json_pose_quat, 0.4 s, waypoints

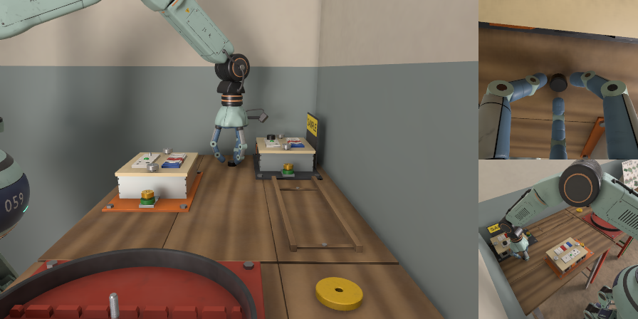R 527 293 25, 0 0 -100, -50 -87 1, 36, tips 0 -26 147, 23 13 147, -23 13 147. Base. Camera 464 -718 271, 8 97 -24, 100 -8 0
{"arm": {"position": [0.527, 0.293, 0.025], "rotation": [0.002, 0.966, -0.257, -0.002], "gripper": 0.036, "thumb": [0.000, -0.026, 0.147], "index": [0.023, 0.013, 0.147], "middle": [-0.023, 0.013, 0.147]}, "base": [0.000, 0.000, 0.000]}

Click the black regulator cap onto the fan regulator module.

{"arm": {"position": [0.527, 0.294, 0.013], "rotation": [0.002, 0.966, -0.258, -0.002]}}
